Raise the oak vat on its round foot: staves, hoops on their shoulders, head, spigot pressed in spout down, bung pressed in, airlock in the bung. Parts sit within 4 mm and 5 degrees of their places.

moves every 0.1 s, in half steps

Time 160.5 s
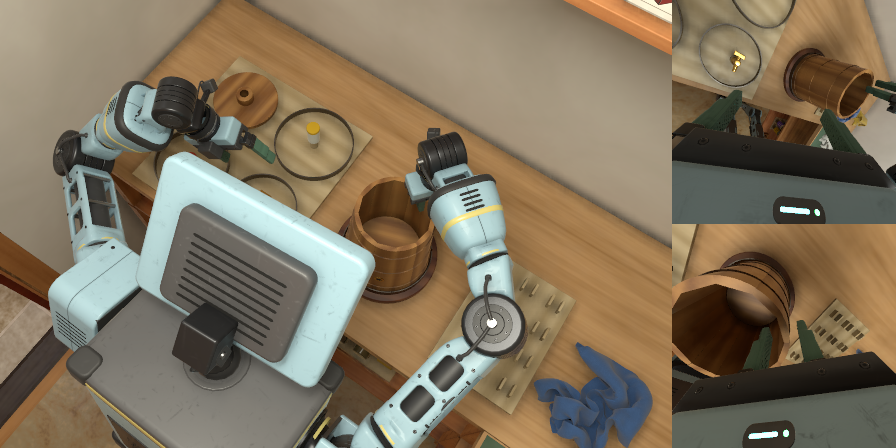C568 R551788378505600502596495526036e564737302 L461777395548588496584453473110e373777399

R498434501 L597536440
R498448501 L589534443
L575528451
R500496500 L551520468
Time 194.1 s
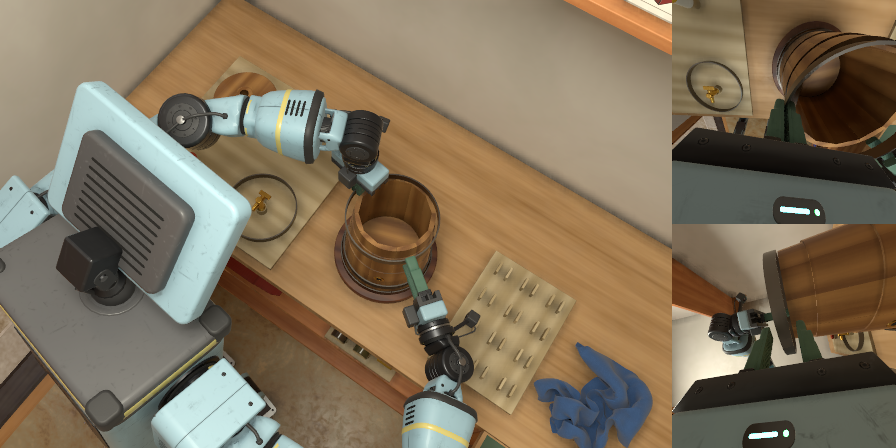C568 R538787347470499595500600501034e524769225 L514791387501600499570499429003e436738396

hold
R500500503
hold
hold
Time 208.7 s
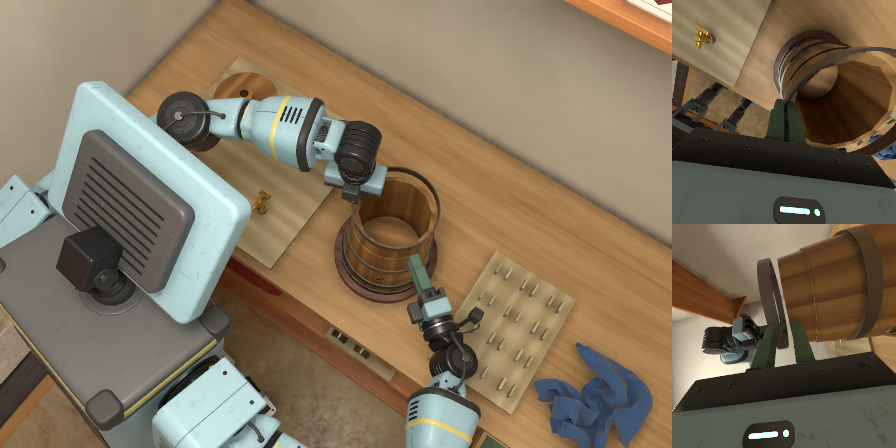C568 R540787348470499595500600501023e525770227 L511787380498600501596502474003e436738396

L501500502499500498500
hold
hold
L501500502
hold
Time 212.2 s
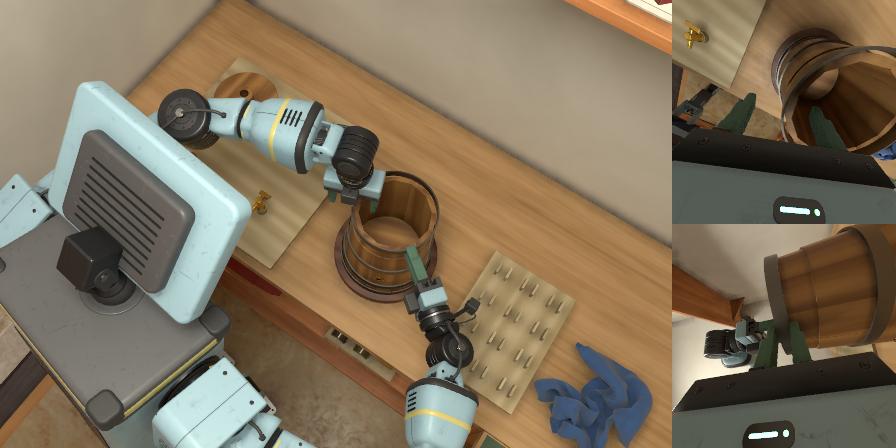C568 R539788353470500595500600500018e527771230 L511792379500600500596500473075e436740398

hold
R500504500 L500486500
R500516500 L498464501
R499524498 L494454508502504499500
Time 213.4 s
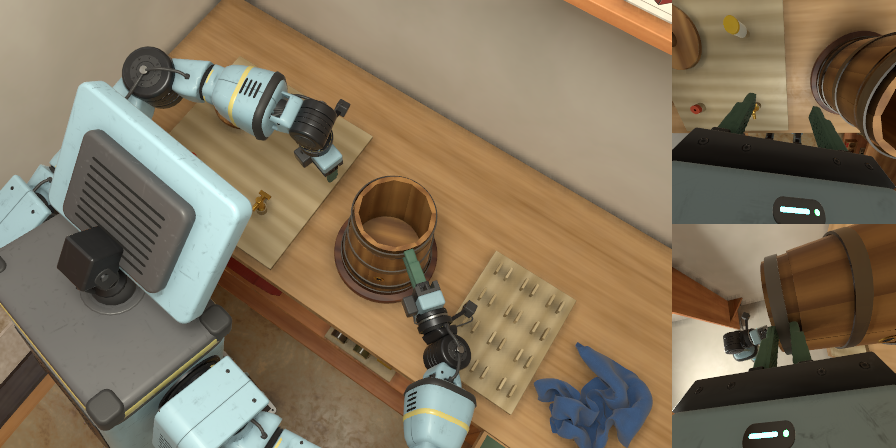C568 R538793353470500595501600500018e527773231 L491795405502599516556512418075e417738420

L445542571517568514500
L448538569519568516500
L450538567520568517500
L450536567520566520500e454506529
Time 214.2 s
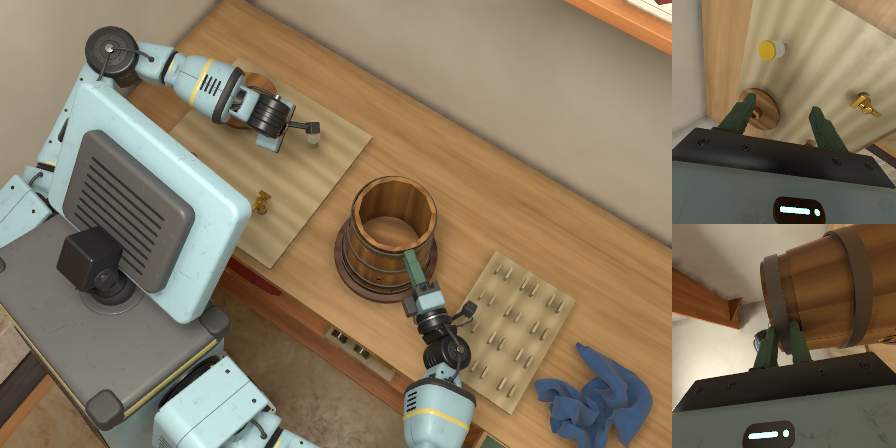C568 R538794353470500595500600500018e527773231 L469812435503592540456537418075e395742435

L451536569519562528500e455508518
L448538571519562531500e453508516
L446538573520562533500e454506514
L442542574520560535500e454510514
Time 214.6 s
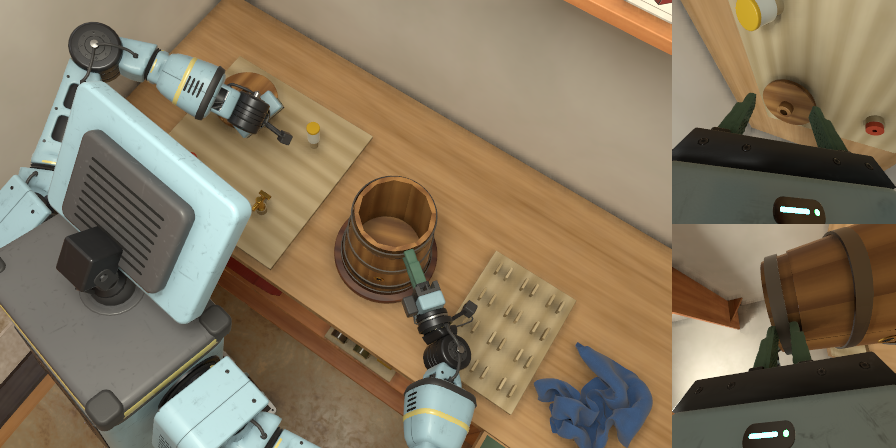C568 R538793353470500595500600500018e527773231 L458820450504586551417532454075e385744438

L440544578521558537500e448522516
L440548584520556538500e445542519
L441558588520552538500e443556517
L453562580516542531500e452562512
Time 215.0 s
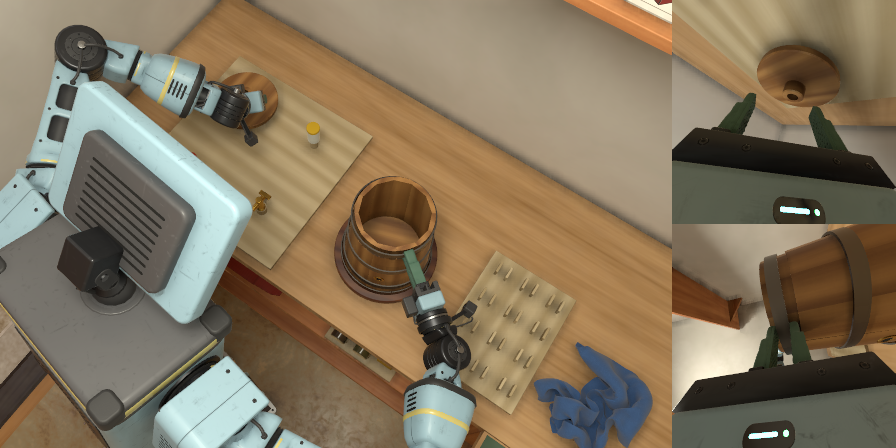C568 R538794353470500595500600500018e527773231 L445831468504579561400509496075e374752442

L471562565510528521500e477552507
L488550542506514510500
L497524518503504503500
hold
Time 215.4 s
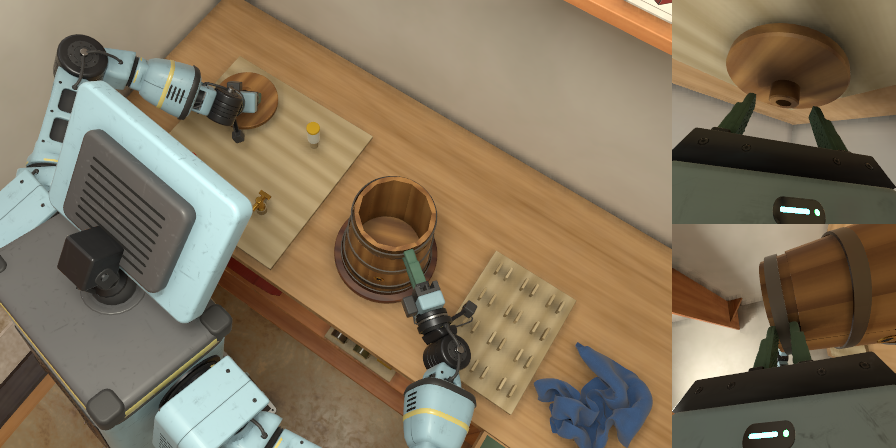C568 R539793353470500595500600500018e527773231 L441841477505577564401498510075e371760443

hold
hold
hold
L502514509
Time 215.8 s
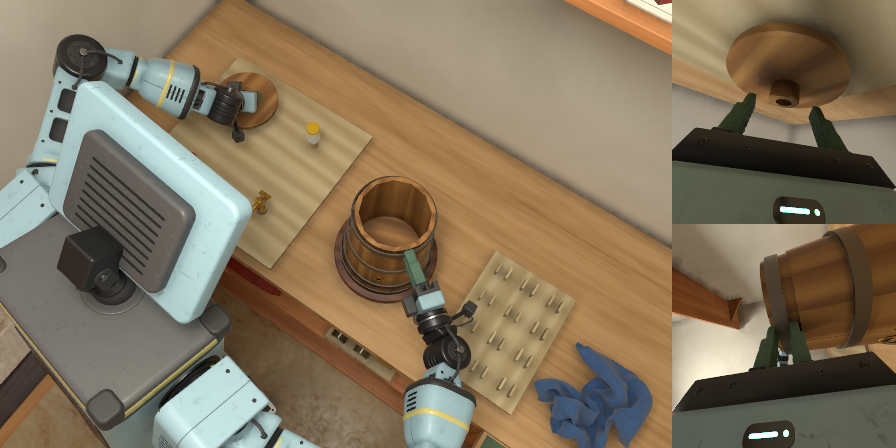C568 R538793353470500595500600500018e527773231 L441841478505577564400499510075e371759443

L503526519
L502532524
L502528524
L502516514
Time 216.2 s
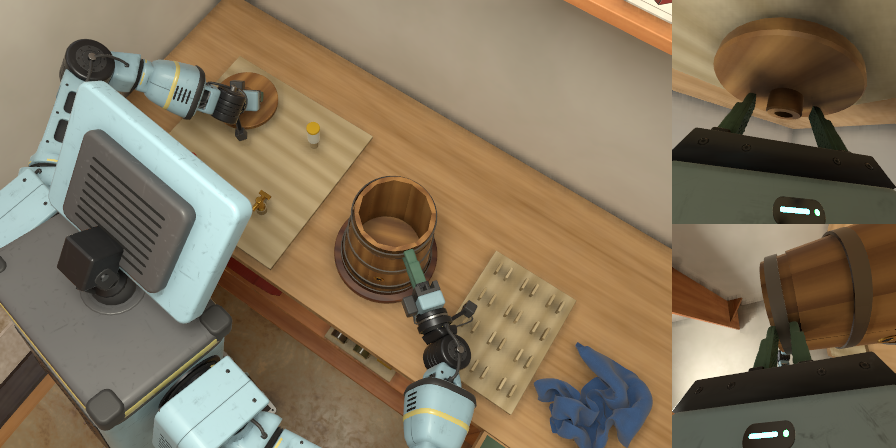C568 R538794353470500595500600500018e527773231 L441847482505577564400498509075e373763443

hold
hold
R500498500501500502514 L498500501500500500460
R500500500501500502505 L498500501500500500460
L500500500500500500460
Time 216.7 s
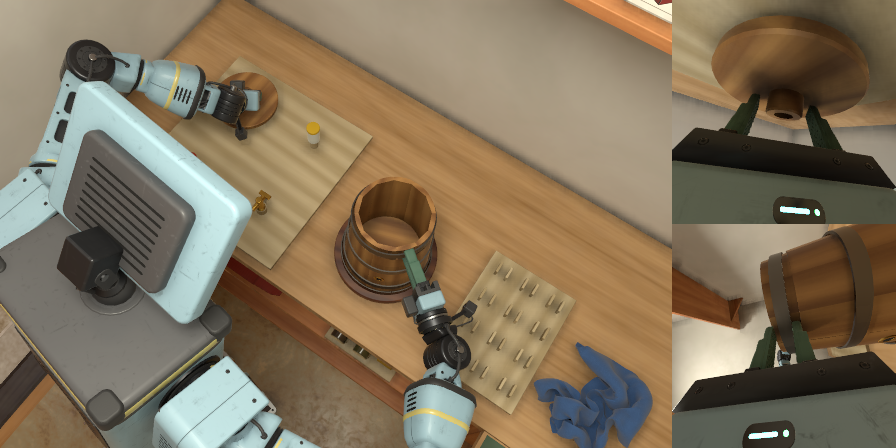C568 R538793353470500595500600500023e527773231 L441847483505577564400499510058e373763443

R500500500 L500500500500500500460
L500500500500500500460
L500500500500500500490
R500500497 L502494499500500500490
R506500482 L503466497500502500490
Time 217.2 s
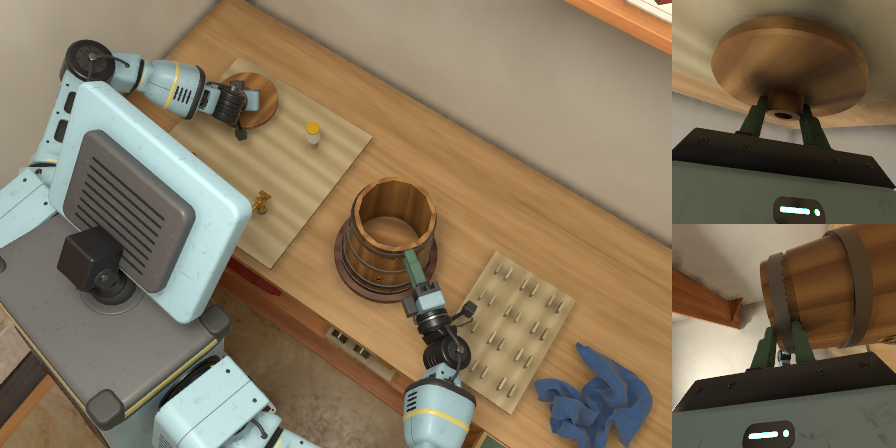C568 R538793353470499595500600501023e527773231 L441847483505577564400498510044e373763443

R514498461 L509432492500506500500
R532500446 L525406471502512499500e487450498
R548510440 L541398449502516499500e499446496
R569516446 L554396440500520500500e505446493
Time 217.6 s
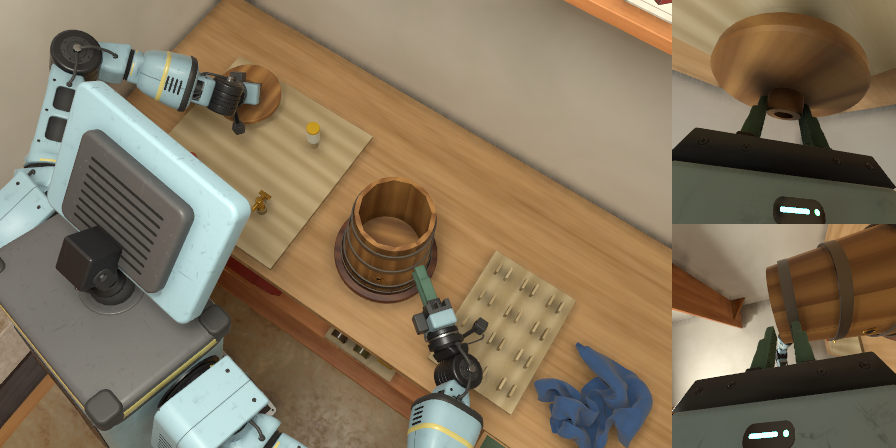C568 R545794343470499596500600501023e525771226 L446830477511576564402499518042e371754442

R581520453499500498500 L559400436498524501490e513448491
R573516466 L559400436500526500490
R557514474500500500500 L559402433500528500490
R531506487 L559400431500530500500
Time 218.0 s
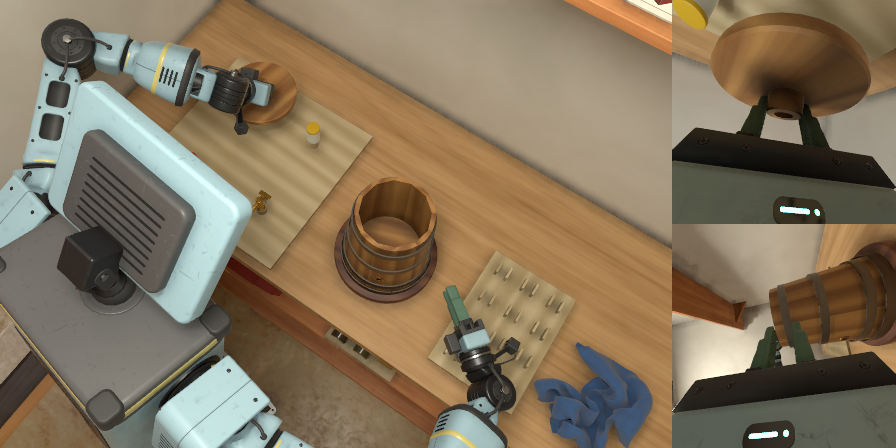C568 R560797335470499595500600501023e526772229 L459809463522577560407499536042e373744440

R509502495 L562404428502532499500
L567412424502532499500e531454481
L570422419500532500500e541454478
L576432413500532500500e549462477
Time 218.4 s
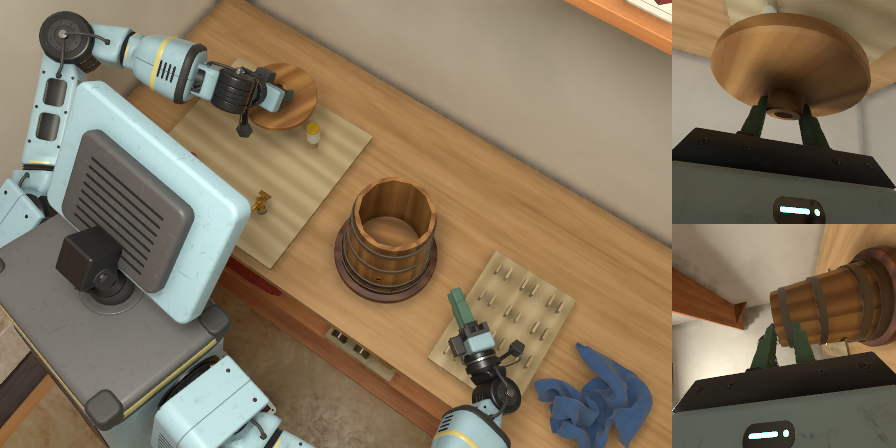C568 R561797334470499595501600501023e526773229 L473790447536577553418499557042e379734436

L581448407500532500500e557470474
L582458403502532499500
L582472400500532500500
L584484398500532500500
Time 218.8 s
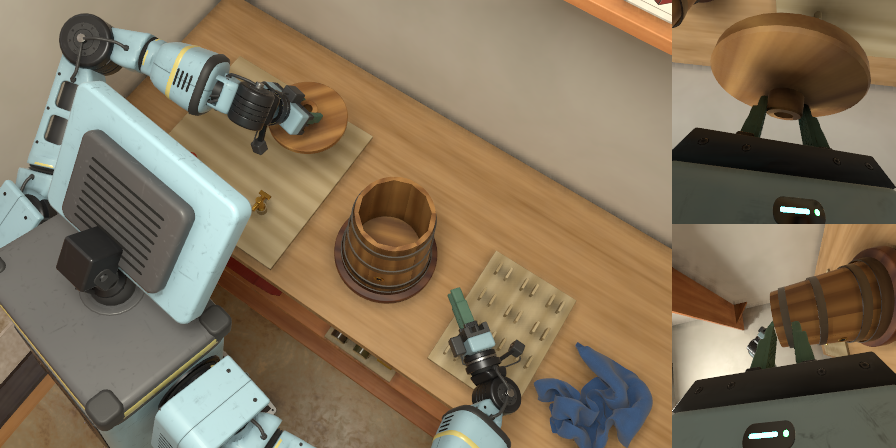C568 R561798334470499595500600501023e526773229 L491781426547577543434499575042e393729430

L587488399500532500500e574496463
L586492397499532498500e574496457
L584492396500530497500e573498453
L583496397500528500500e576510450
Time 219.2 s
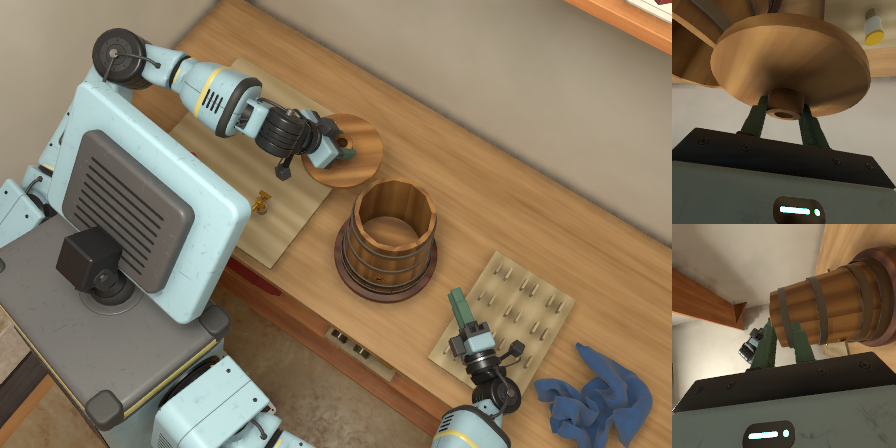C568 R561798334470499596501600501023e526773229 L507779407555577532451499587042e410729421

L584492398500526500500e577510442
L584492398500524497500e574512436
L579498402500522497500e570514431
L567508418500516500500
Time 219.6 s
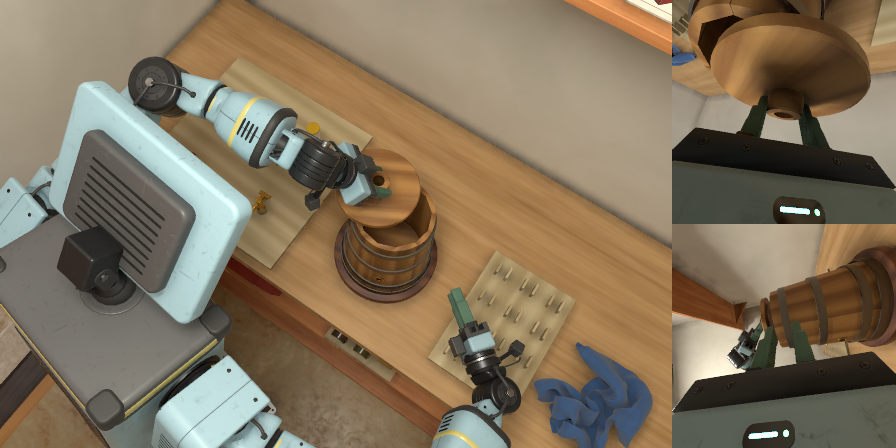C568 R561798334470499596500600501023e526773229 L526779385560577521468499595042e426732407

L548512443500510500500
L525512471
L506502492500502497500
hold
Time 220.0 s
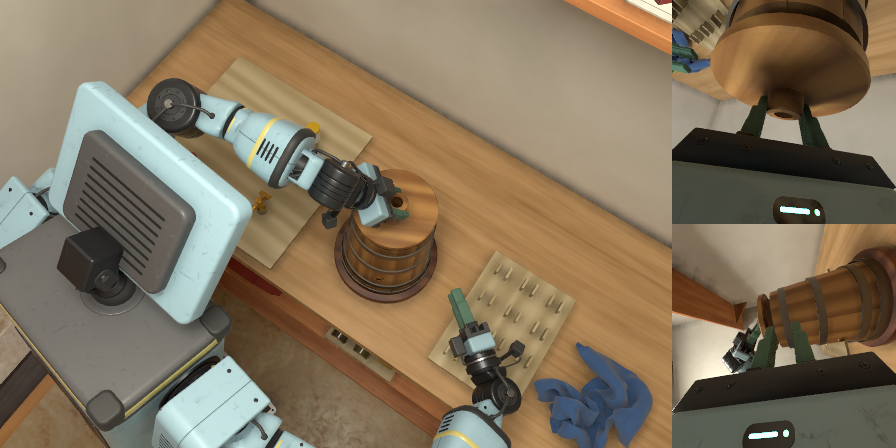C568 R561798334470499595500600501023e526773229 L535781374562577517475499597042e432735401

hold
R502500499
hold
R500500500 L501502502
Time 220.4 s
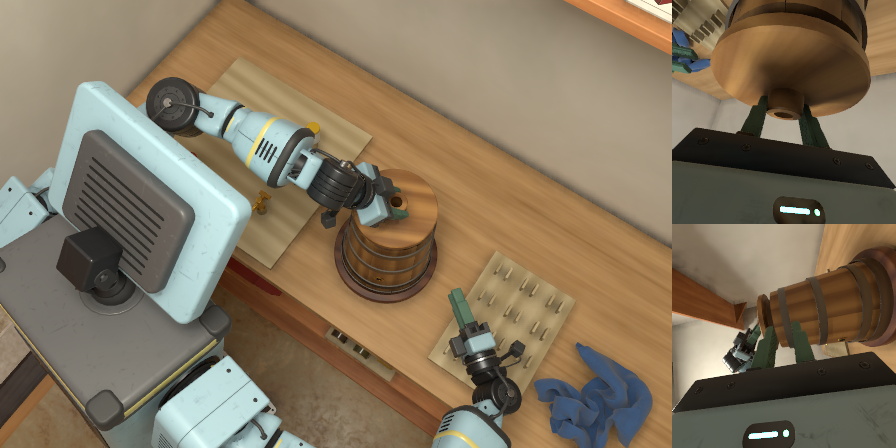C568 R562798334470499596500600501023e526773229 L534781374562577517475499597042e432734401

L504506502
L504510502
L501512502
L499512498
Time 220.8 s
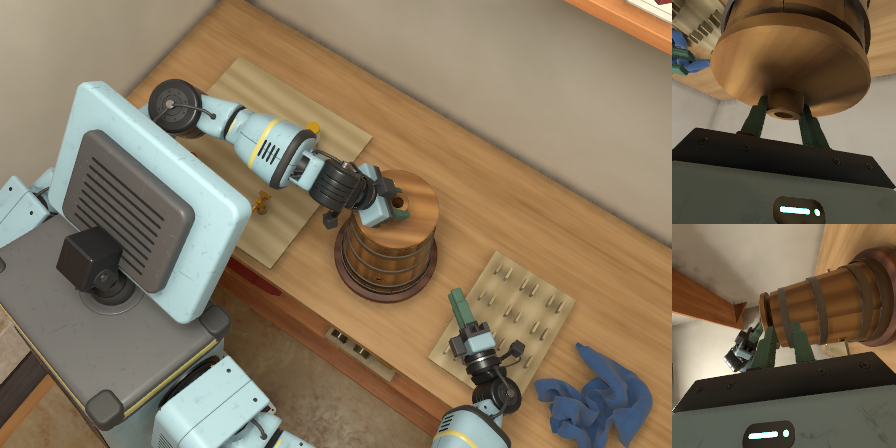C568 R562798334470499596500600501023e526773229 L535783375562577517475499597042e433736401

L499510498
L500508500
L500508500
L499506498
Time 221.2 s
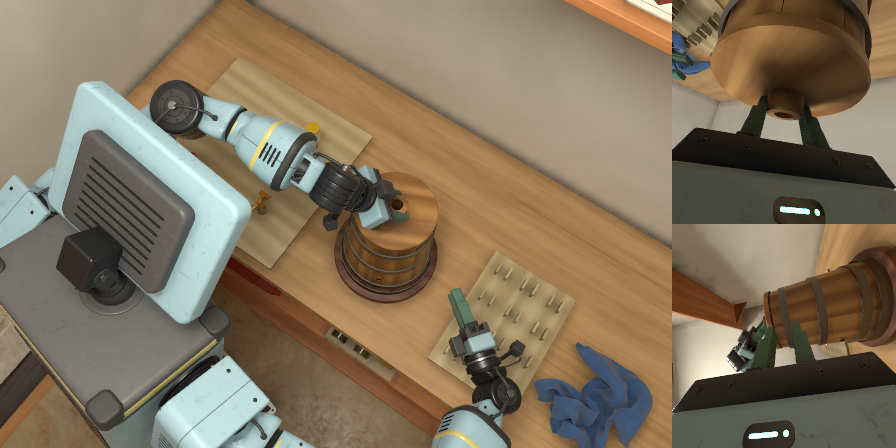C568 R561798334470499596500600501023e526773229 L535786374562577517475499597042e433737401

L499504498
hold
L498500501
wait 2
R500500500500500500527 L500502500500500500520
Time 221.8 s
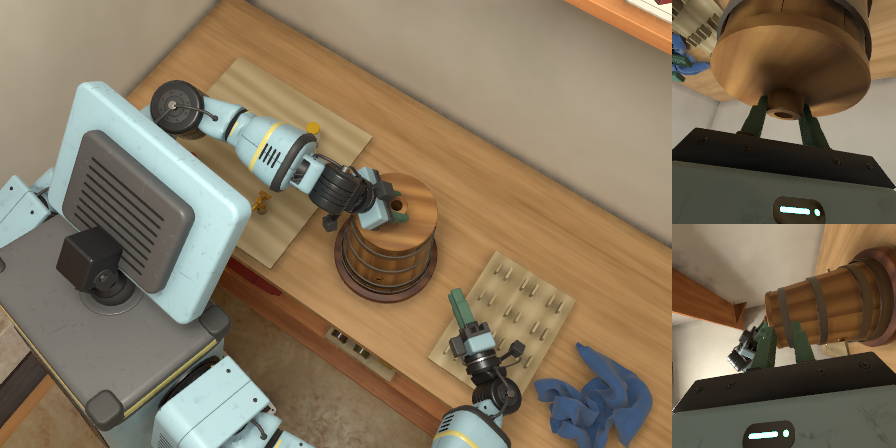C568 R562798334470499596500600501023e526773229 L535786374562577517475499597042e433737401

hold
hold
hold
hold
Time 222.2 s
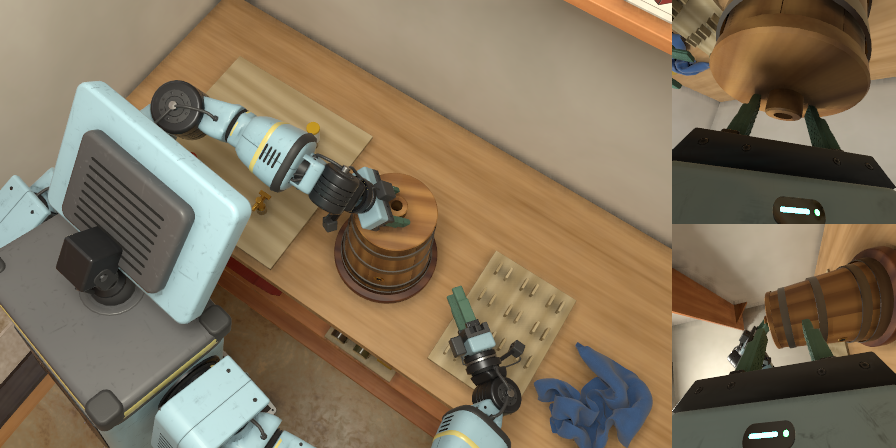C568 R562798334470499596500600501050e526773229 L535787374562577517475499597062e433738401

hold
R493500501 L497496500
R462504501493500495500 L483478496
R425506499487496491500 L464458492
R392492488474480488500 L431442491500500503500e457448527
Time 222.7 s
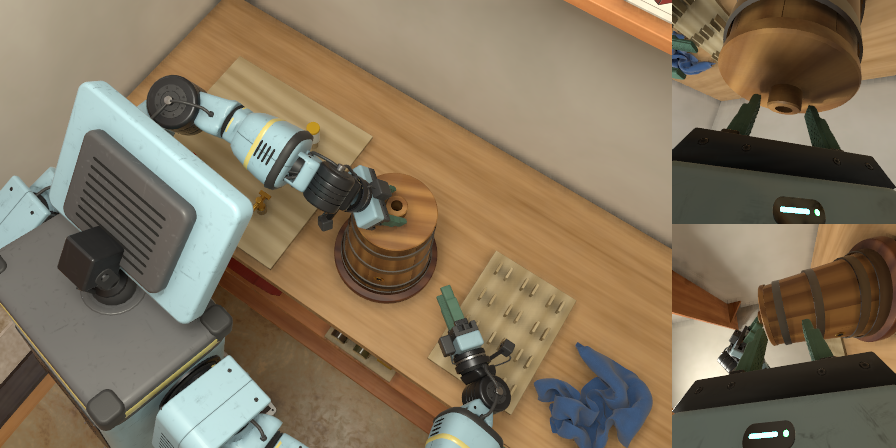C568 R554799334469505595504600496050e524771225 L532782374562577517475499597062e431734403

R375478478464464489500 L404440493500500506500e441438535
R376464470460450487500 L387442497500500506500
R382460467456442485500 L379448501498500507500
R388462468457438481500 L378452502497500508500
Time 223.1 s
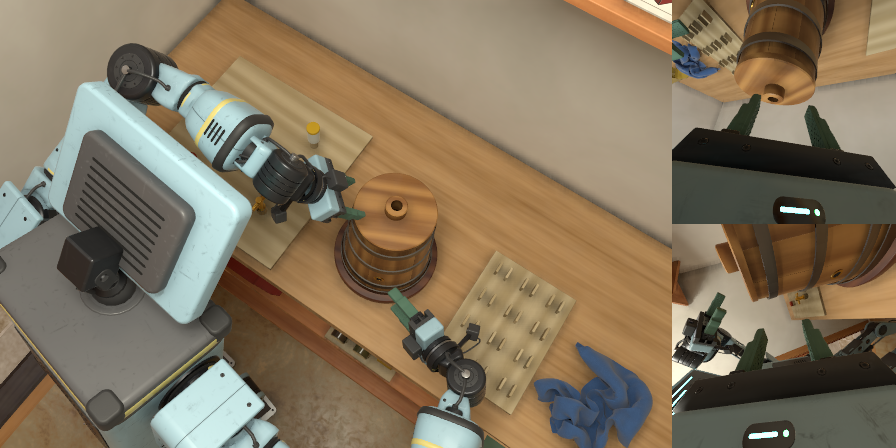C568 R527792328443534575519594472050e521766220 L509770373559579516475499597062e416722412

R389468472462440477500e524480534 L378454502498498510500
R390478489468444472500e532480549 L375454502498498510500
R393488511473450468500 L374452501498500510500
R399508542477460467500 L375454502498500513500
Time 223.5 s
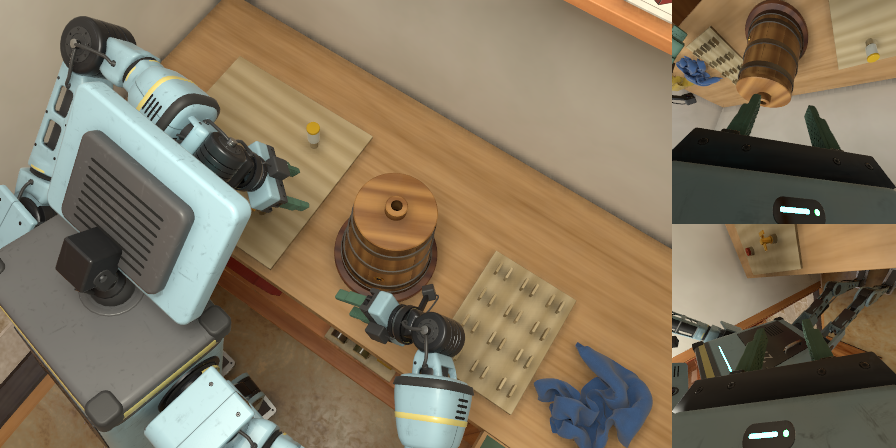C568 R503788326430561536550579464050e528762230 L482759373555582515475499597062e398715420

R407520567483472465500 L378454502498500513500e414476519
R420530585487482464500 L381454503496500511500e418484515
R433534587490490464500 L416468501e448498513
R459522557494496478500 L466490500
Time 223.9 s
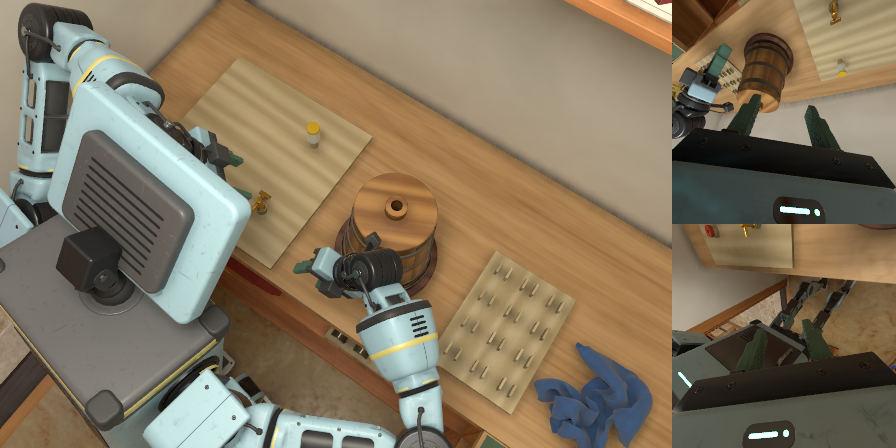C568 R485794343445582518574558466050e536758258 L459750373550586513475500597062e382712424

R489506520 L497500500500500503500
hold
hold
R500500500500500500500
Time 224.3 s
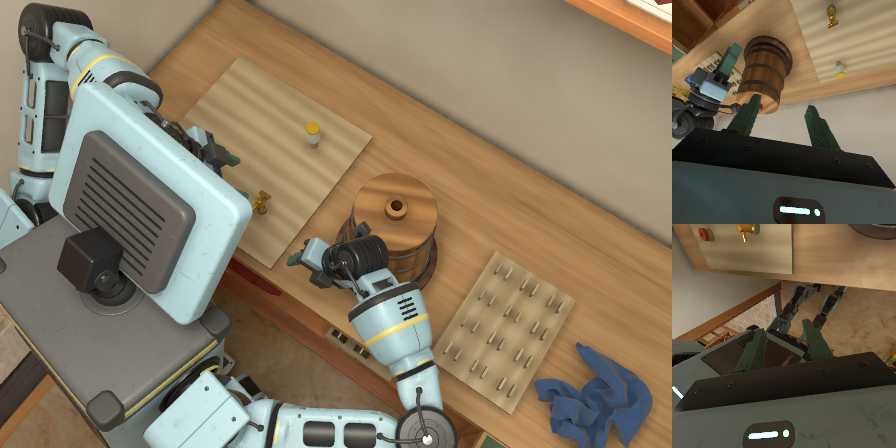C568 R484795345447583518576555466050e537757262 L459750373549586513475499597062e382712424

hold
L498500504
hold
hold
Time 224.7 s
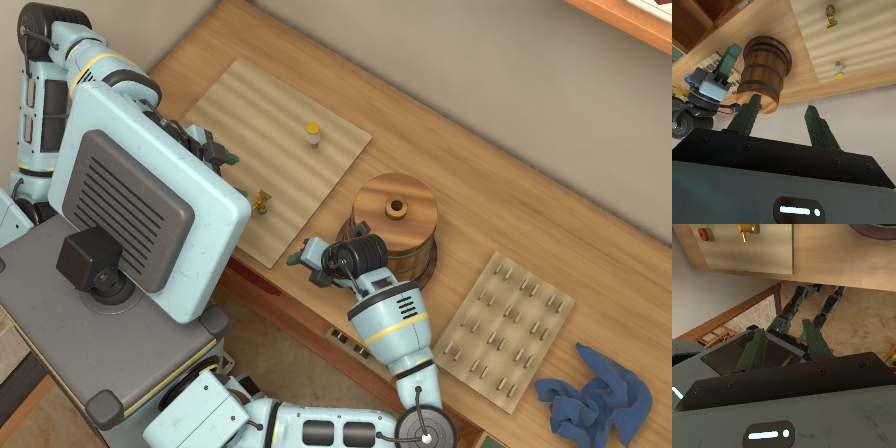C568 R484795345448583518576555466050e537757262 L458750373549586513475500597062e381712424

hold
L498500501
hold
L499504520
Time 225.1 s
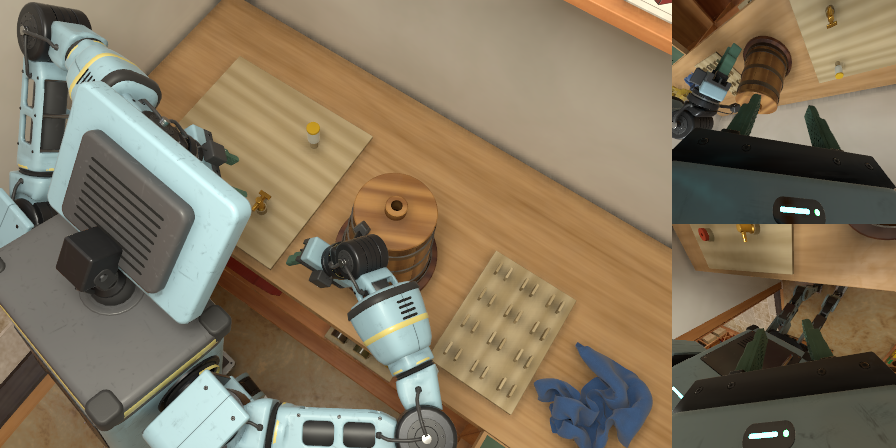C568 R484795345448583518576555466050e537757262 L458750374549586513475500597062e381712424

L496508554
R492508515499500496500 L488516587498490504500
R478520542496502493500 L479524610495470510500
R465530567492504488500e499484594 L471534620492452512500e453528522
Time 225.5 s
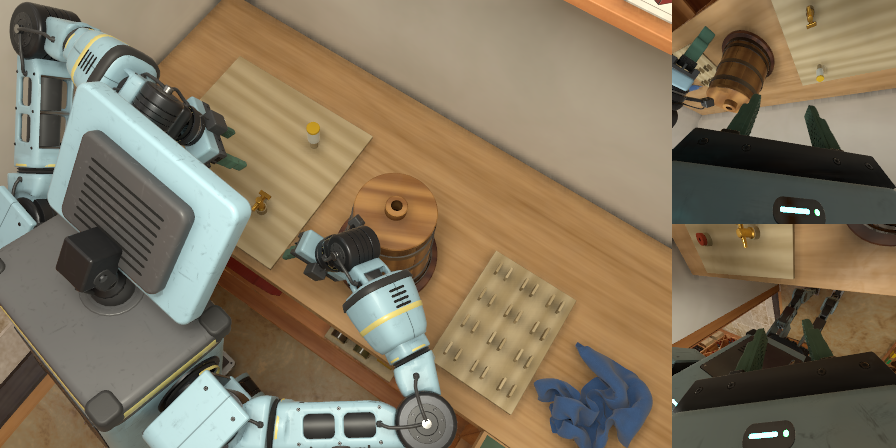C568 R481797351451585516578552464050e537757268 L455754393542589517461500592062e374720430

R457540582489506481500e488476621 L462542618493442514500e454522514
R452542591489508475500e476474637 L451548608496434514500e461520513
R452544594489510472500e461474642 L443554597498430513500e468520512
R453546593488512471500e447476641 L438560588502430511500e472520511
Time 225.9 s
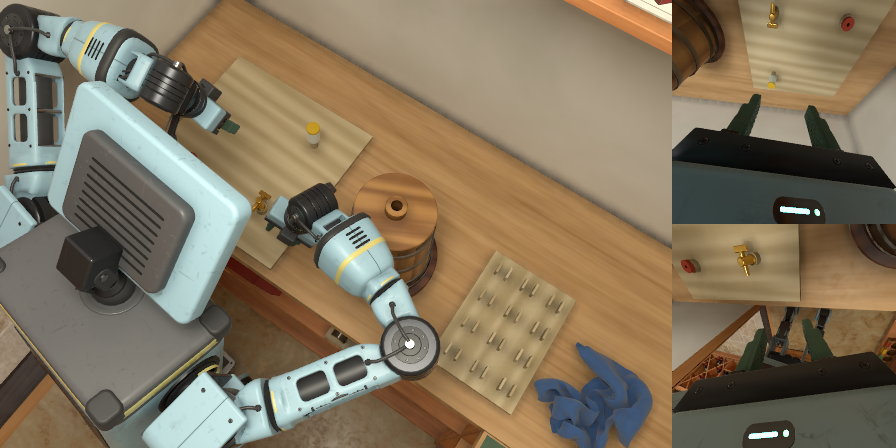C568 R471807370468594510583533455050e532752296 L444766416521593530422497563062e365725434

R455542595488512471500e432478635 L437558580506430510500e475518508
R453544593488510471500 L436558576509428508500e477520510
R453544593491510471500 L435560575512428505500e482524510
R457550590492510472500 L433562576517430504500e478524511
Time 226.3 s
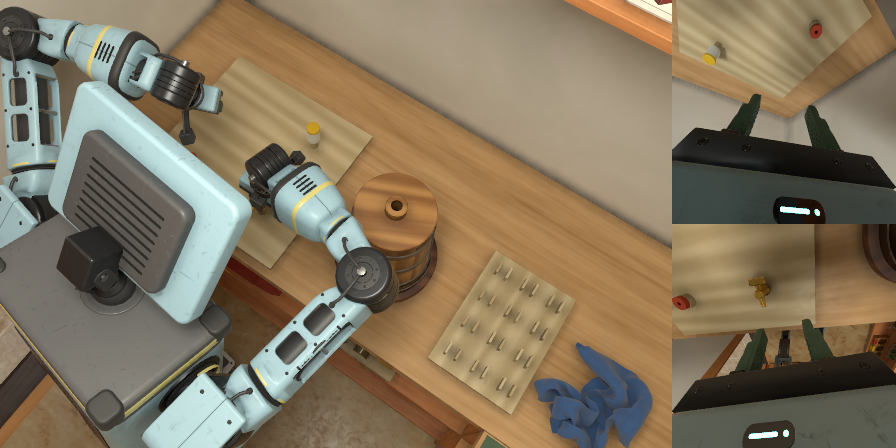C568 R461816390489599504584511447050e515749324 L430779432497591542402490514062e360730436

R458556583493510477500 L435560577521432503500e479524510
R467566563496506483500 L432564580524434500500e480514504
R482566537499504490500 L430564581526440499500e476518505
R496546517e482518513 L438556575524450498500e476526505
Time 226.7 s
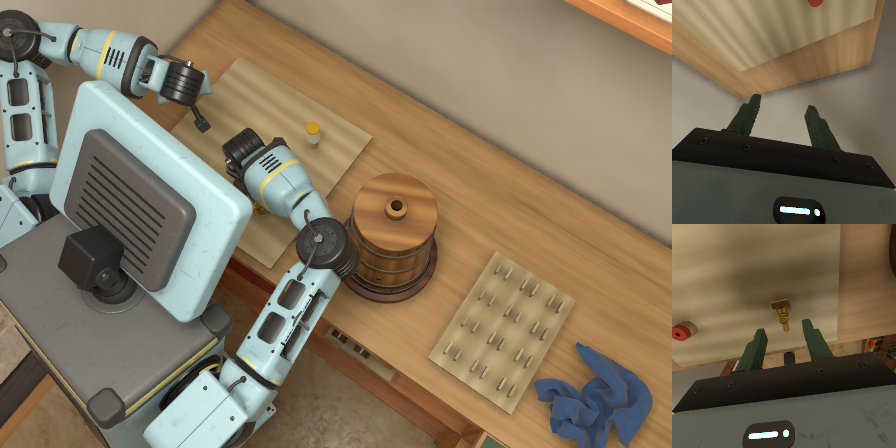C568 R455830402500600501582501443050e499755340 L415792450474582551406491466062e355734437

R500526503e491514505 L447554561520462499500e481534509
L464532544514476498500
R498500501500500500500 L484516522
L497508503501498502500
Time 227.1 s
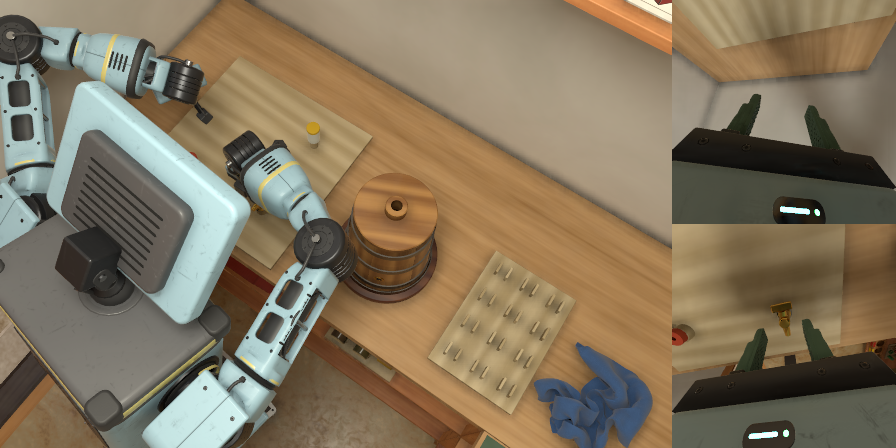C568 R455832402500600501582501443050e497756340 L408799457467578553412495452062e351739438

L502498499
R502498499
hold
hold
L502500499
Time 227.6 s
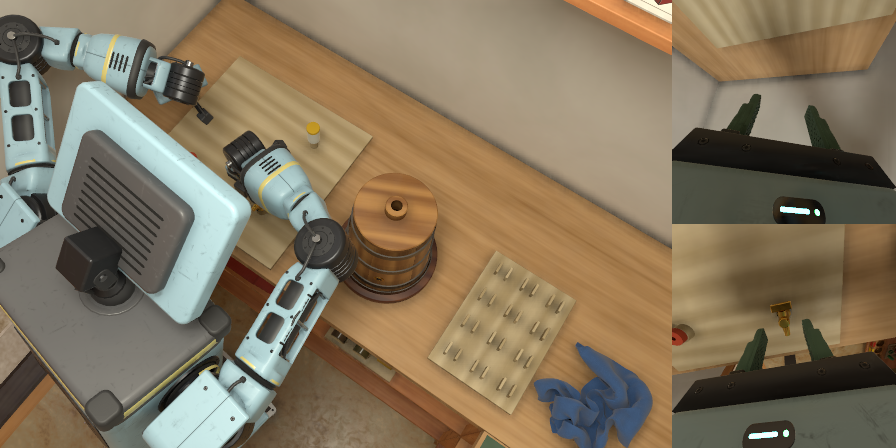C568 R455832402500600501582501443050e497756340 L408799457467578553412495452062e352739438

L503500497
hold
hold
hold
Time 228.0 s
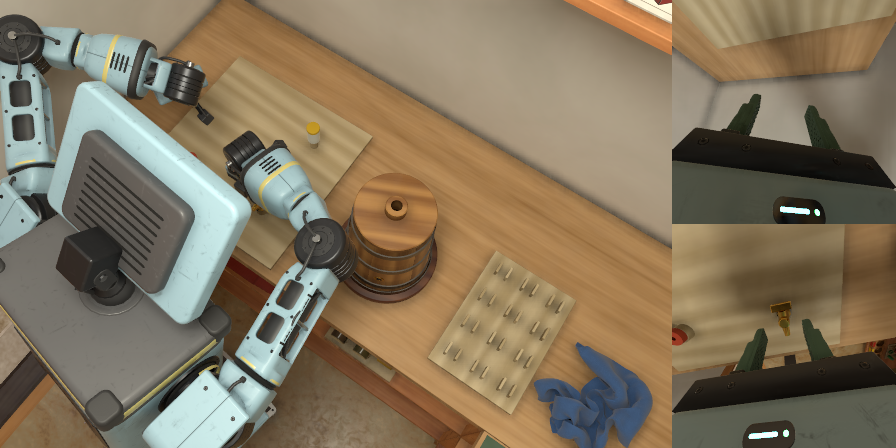C568 R455832402500600501582501443050e497756340 L409799457467578553412495452062e352739438

R500522500
R500546500
R499556498
R500550500
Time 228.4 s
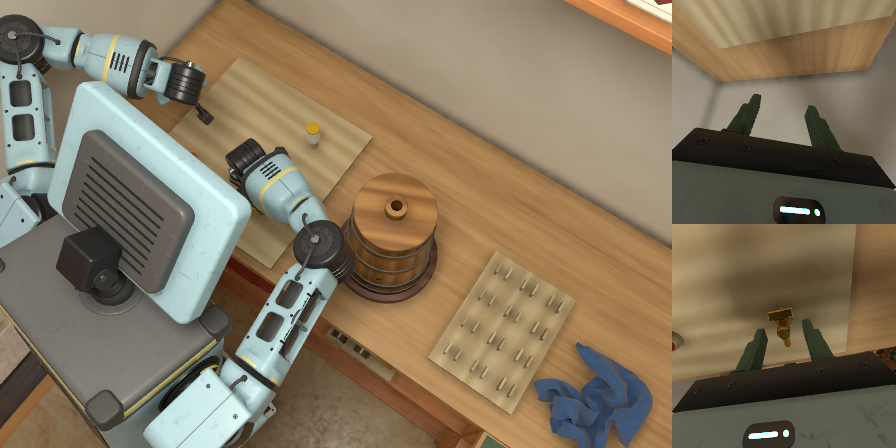C568 R455841402500600501582501443050e497761341 L409799457467578553412495452062e352739438

R500530500
R500510500
hold
hold
R500500500500500500460
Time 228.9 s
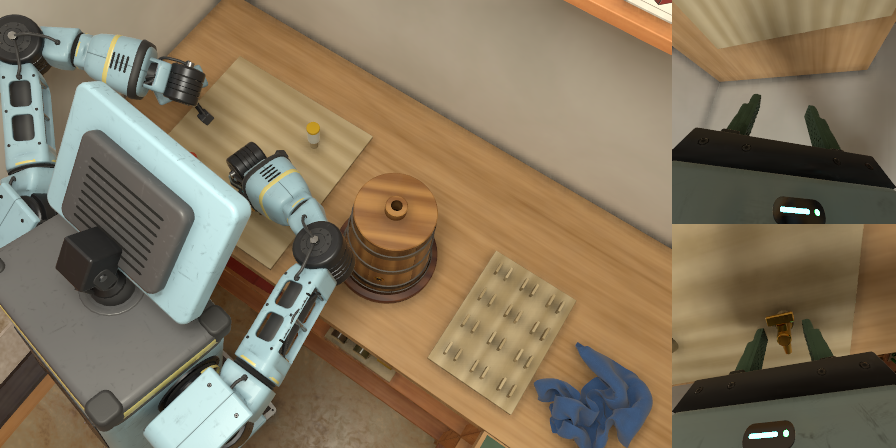C568 R455843402500600501582501443050e496763341 L409798457467578553412495452062e352739438

R500500500500500500460
R500500500500500500460
R500500500500500500468
hold
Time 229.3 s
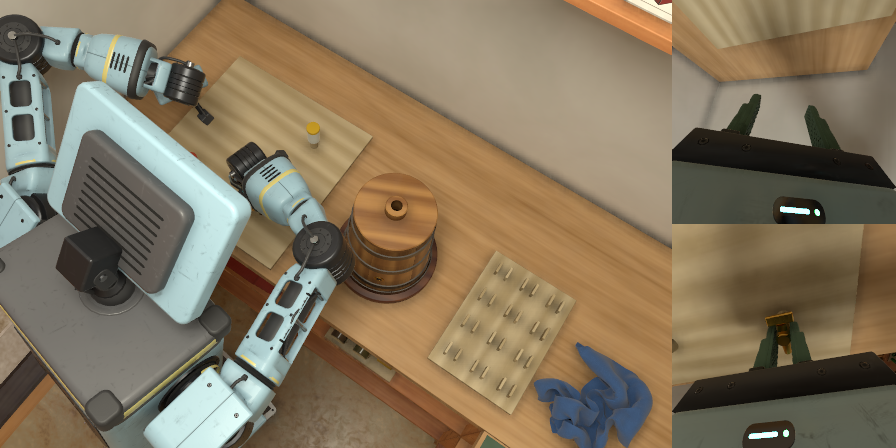C568 R455843402500600501582501443018e496763341 L409799457467578553412495452062e352739438

hold
R500496500
R500478500
R501454502502498499500
R503436500511490501500
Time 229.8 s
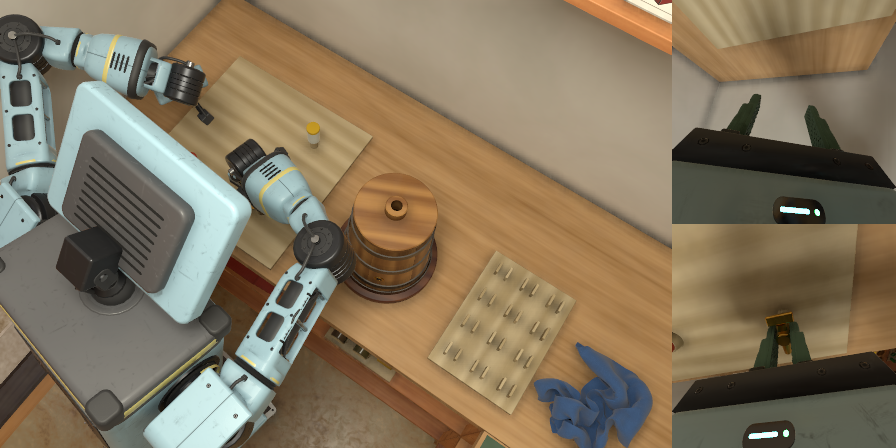C568 R455838402500600501582501443017e497760341 L409799457467578553412495452062e352739438

R504428499524482503500
R507436499538470504500
R507448499548460506500
R504458499552454508500
